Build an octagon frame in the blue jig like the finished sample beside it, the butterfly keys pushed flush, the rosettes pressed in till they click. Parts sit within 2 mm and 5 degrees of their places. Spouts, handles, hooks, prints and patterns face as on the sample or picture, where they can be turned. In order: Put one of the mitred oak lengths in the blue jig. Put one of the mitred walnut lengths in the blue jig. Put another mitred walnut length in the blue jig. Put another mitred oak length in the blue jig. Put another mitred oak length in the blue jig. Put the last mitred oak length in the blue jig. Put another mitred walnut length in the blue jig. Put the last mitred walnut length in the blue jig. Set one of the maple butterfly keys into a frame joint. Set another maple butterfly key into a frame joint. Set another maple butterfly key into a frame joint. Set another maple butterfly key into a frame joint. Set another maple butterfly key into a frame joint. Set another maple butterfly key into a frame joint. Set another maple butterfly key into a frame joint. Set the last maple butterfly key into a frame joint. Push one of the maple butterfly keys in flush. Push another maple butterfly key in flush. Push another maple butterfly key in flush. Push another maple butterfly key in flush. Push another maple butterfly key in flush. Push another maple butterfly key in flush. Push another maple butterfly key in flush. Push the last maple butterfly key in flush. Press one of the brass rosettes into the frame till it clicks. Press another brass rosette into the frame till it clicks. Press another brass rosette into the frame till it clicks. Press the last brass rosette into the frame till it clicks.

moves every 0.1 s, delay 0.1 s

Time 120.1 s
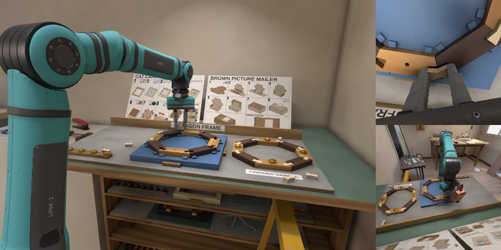C515 R496567493500600500401500485027

R499504499
R499504500
R499505499
R499507499
R500507499500501500500
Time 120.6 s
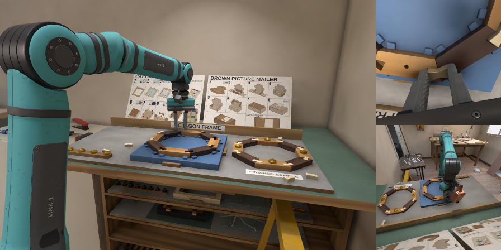C515 R496568493500600500401500485027

R499507499
hold
R499503499
hold
hold
R499501499
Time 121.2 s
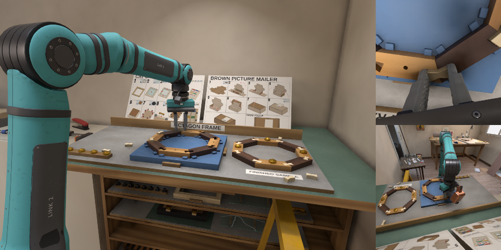C515 R496569493500600500401500486027

R499500499500500500510
R499499499500500500509
hold
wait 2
R500496499
R499491499
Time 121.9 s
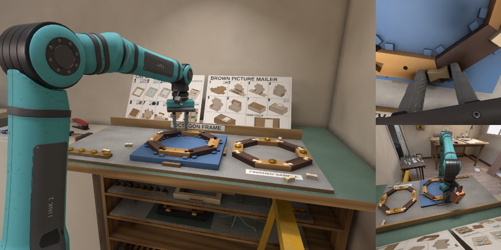C515 R496569493500600500401500486036

R496484497
R490480495500500500503
R477483489500501500500
R463490483500503500500
R450496478500504500500
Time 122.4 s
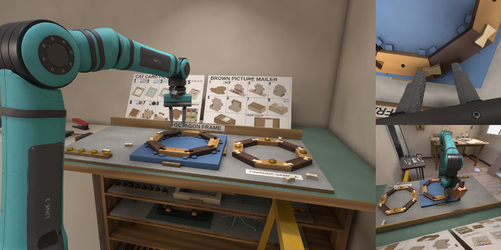C515 R491564491500600500401500487039

R443498475500504500500
R439499474500504500500
R439501473500504500500
R439506472500504501500
R441513473500504501500
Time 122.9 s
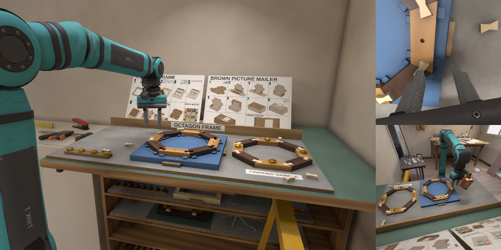C515 R466563480501600500400501493039

R447518476500504501500
R455519480
R471515486500502500500
R484509492
hold
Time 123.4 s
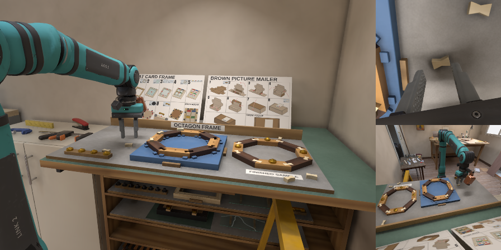C515 R447571470501600500400501498039

R498500499
hold
R500499499
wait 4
R501500499
hold
hold
hold
